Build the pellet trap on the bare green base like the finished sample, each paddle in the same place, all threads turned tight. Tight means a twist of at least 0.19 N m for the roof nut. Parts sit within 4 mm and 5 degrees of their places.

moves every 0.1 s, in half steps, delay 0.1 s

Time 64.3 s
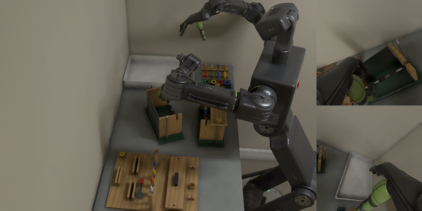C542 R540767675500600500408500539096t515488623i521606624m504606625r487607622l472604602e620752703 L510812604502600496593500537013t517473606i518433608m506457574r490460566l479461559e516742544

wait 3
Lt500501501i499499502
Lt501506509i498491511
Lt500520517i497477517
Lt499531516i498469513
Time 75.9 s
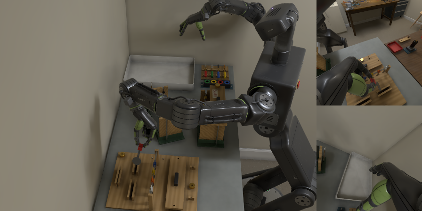C542 R540767675500600500408500539096t515488623i521606624m504606625r487607622l472604602e620752703 L482788514471585455405479522005t515468624i516440625m507456569r490459561l479460555e523729494

L567468555505526497500e511468505
L572486561506526493500t502495499i501505499m500500499l500500499e503480513
L571496564504526491500t502494498r500499499e497486520
L571498564504526491500m500500498e493490527
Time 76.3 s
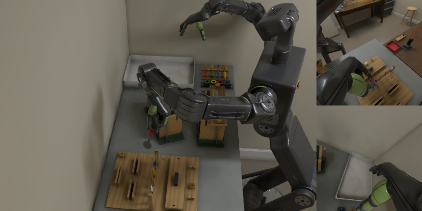C542 R540767675500600500408500539096t515488623i521606624m504606625r487607622l472604602e620752703 L495780526464586464410478538005t515468624i516440625m507456568r490459561l479460555e526722493

L573498563506526491500r500499499l500500499e494486532
L573496565507526489500t500495499e500470541
L570496566507526489500e501462554
L565496571505526489500e498470561
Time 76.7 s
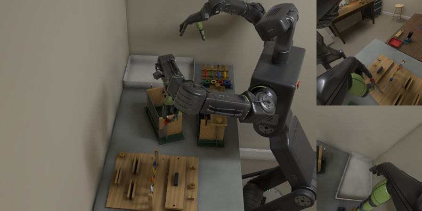C542 R540767675500600500408500539096t515488623i521606624m504606625r487607622l472604602e620752703 L510779541463590475418482555004t516467624i516440625m507456567r490458560l478460554e526717500

L551496578503530488500e493482572
L537498585501532486500e490494584
L520496589499532485500t500496499e498488594
L507496590499534485500i500504499e505484598
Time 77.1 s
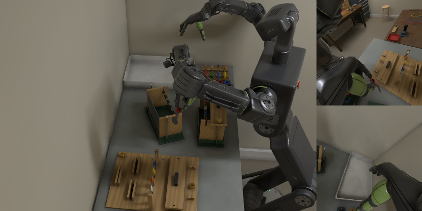C542 R540767675500600500408500539096t515488623i521606624m504606625r487607622l472604602e620752703 L521779558467593484431487571004t516467624i516440625m507456567r490458560l478460554e525713516

L499496590497534485500m500500501l501500501e506496596
L497498590497534485500e504514594
L494502591497534485500r500501501e505524592
L493508587497532487500e507530590
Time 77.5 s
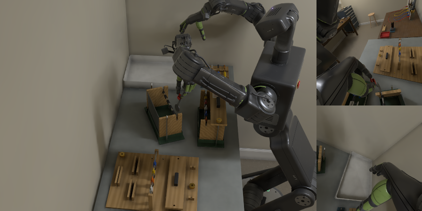C542 R540767676500600500408500539096t515488623i521606624m504606625r487607622l472604602e620752703 L521779579475596490450496586004t516467624i516440626m507456567r490458560l479460554e526712537

L494532575498528489500e505538580
L497560557500522492500e500548566
L498580533499512496500t501495499i501505499e495552546
L500590510500506498500t501494498i501506498r499499499l500500499e491552529
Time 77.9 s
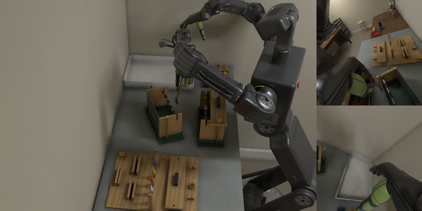C542 R540767676500600500408500539096t515488623i521606624m504606625r487607622l472604602e620752703 L520786596482598492469502595004t516467624i516440626m507456567r490459561l479460555e526720554

L500586498m500500499e490548516
L501574496e487550509
L501548496t500494499r500500499e490540508
L502526499t500496499i500504499
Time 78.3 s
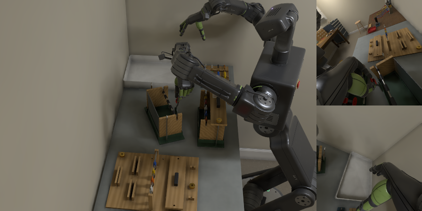C542 R540767675500600500408500539096t515488623i521606624m504606625r487607622l472604602e620752703 L520805597482598493471502596004t516467624i516440625m507456567r490458560l478460554e524731558

L502510499m500500501r500500501
Lt500495499r500500501l500500501
hold
hold
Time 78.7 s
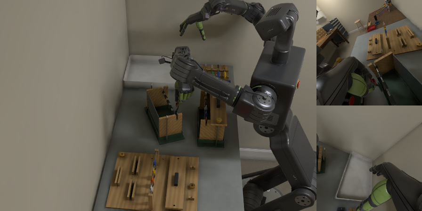C542 R540767675500600500408500539096t515488623i521606624m504606625r487607622l472604602e620752703 L520808598482598493471502596004t516467624i516440625m507456567r490458560l478460554e523734559

hold
L499498496
L499498494
hold
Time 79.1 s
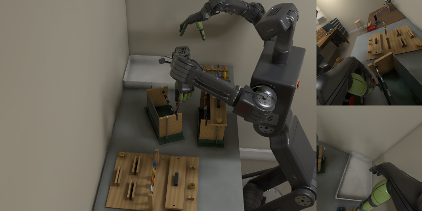C542 R540767675500600500408500539096t515488623i521606624m504606625r487607622l472604602e620752703 L520808597482598493471502596004t516467624i516440625m507456567r490458560l478460555e523734559

hold
L501498496
hold
L499498496
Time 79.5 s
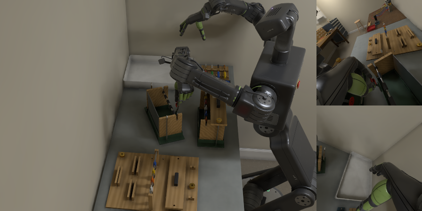C542 R540767675500600500408500539096t515488623i521606624m504606625r487607622l472604602e620752703 L520808597482598493471502596004t516467624i516440626m507456567r490458560l478460555e523734558

L487500493499498496500
L473504491498498491500
L469510491498498489500
L473512491500498492500
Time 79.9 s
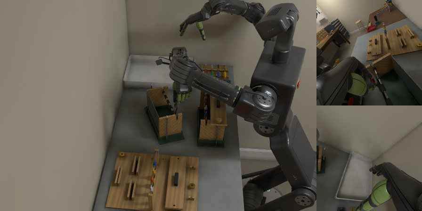C542 R540767675500600500408500539096t515488623i521606624m504606625r487607622l472604602e620752703 L517809596486599492470504595004t516467624i516440626m507456567r490458560l478460555e522735557

L483512494
L497514495
L503514497
L502512499
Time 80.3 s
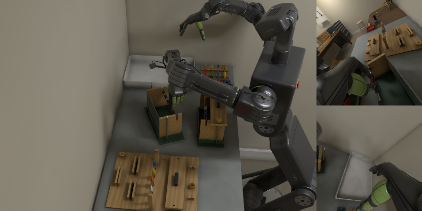C542 R540767675500600500408500539096t515488623i521606624m504606625r487607622l472604602e620752703 L513812595489599492470505595004t516467624i516440626m507456567r490458560l478460555e521738557

L500506498
hold
hold
hold
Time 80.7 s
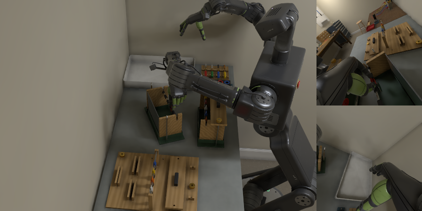C542 R540767675500600500408500539096t515488623i521606624m504606625r487607622l472604602e620752703 L513814595489599492470505595004t516467624i516440626m507456567r490458560l478460555e521740557

Lt500498499i500503499
Lt501500500i500501500
Lt500502500i500498500
Lt500504500i499496500
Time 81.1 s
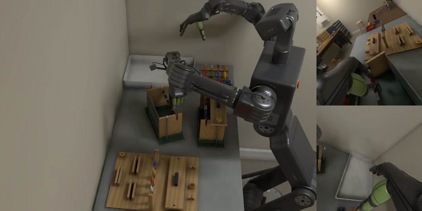C542 R540767675500600500408500539096t515488623i521606624m504606625r487607622l472604602e620752703 L513814595489599492470505595005t516468624i515440626m507456567r490458560l478460555e521740557

hold
Lt500502500i500497500m500500501r500500501l500500501
Lm500500502r500501503l500500502
Li500499500m499499503r500502503
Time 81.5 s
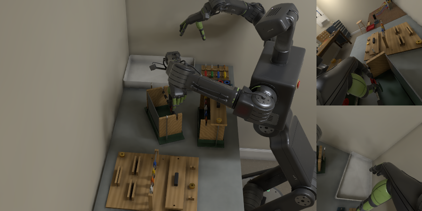C542 R540767675500600500408500539096t515488623i521606624m504606625r487607622l472604602e620752703 L513814595489599492470505595010t515472624i515436626m507456568r490458560l478460555e521740557

L501488496m499500502r500501503
L501470494500498500500m500500502r500500502l500500502
L500462484500486498500m500500502r500500502e498478489
L495464468500466498500m500500502r500500502
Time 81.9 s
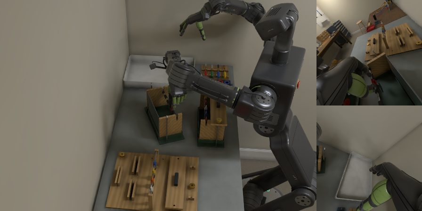C542 R540767675500600500408500539096t515488623i521606624m504606625r487607622l472604602e620752703 L513811595489599491469505595011t516472624i515435626m506456571r490460564l478460557e521738556

L489468450502448500500m500500502l501500501
L486468437504434501500m500500502l501501501
L484466430502426499500e481486415
L485466426502422499500m500500501e485486408
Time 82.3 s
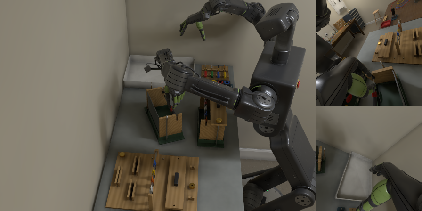C542 R540767676500600500408500539096t515488623i521606624m504606625r487607622l472604602e620752703 L511804586493599490438504578011t516472624i515435626m506456573r490460566l478460559e518735545

L487466427502422499500e491486401
L487468427502422499500e499486395
L487472427502420499500e506490390
L487478427502420500500e513496388
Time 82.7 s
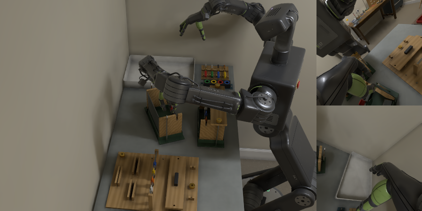C542 R540767675500600500408500539096t515488623i521606624m504606625r487607622l472604602e620752703 L508798571500599489405503531011t516472624i515435626m506456574r490460566l479461559e516731523

L487484427502422500500e518516383
L485488426502422500500
L487494427502422500500e537534381
L487498427501422502500
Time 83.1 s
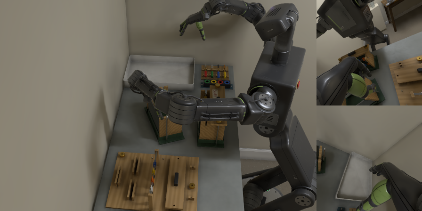C542 R540767675500600500408500539096t515488623i521606624m504606625r487607622l472604602e620752703 L506794555505600493404503473011t516472624i515435626m506456574r490460566l479461559e521733497

L487502425501422502500
L487500427501422502500
L488500429501422502500
L488500429499422504500
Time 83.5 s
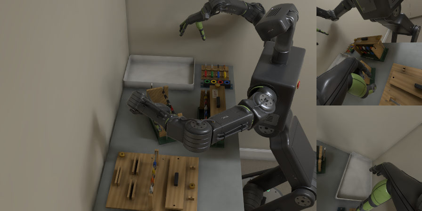C542 R540767675500600500408500539096t515488623i521606624m504606625r487607622l472604602e620752703 L503794540506600498435502424011t516472624i515435626m506456574r490460566l479461559e533740473

L488502429499422504500
L488502429499422504500
L488506429500422502500
L488512429500422502500
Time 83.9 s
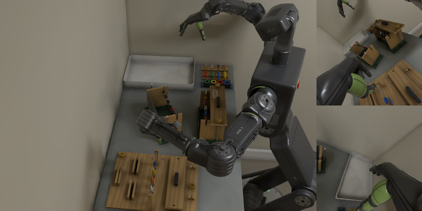C542 R540767675500600500408500539096t515488623i521606624m504606625r487607622l472604602e620752703 L500795524504600501488501401011t516472624i515435626m506456574r490460566l479461559e551749457

L488518429498420501500e578552467
L488524431498420501500e574550475
L488528431498422501500e570548482
L490530432498422501500
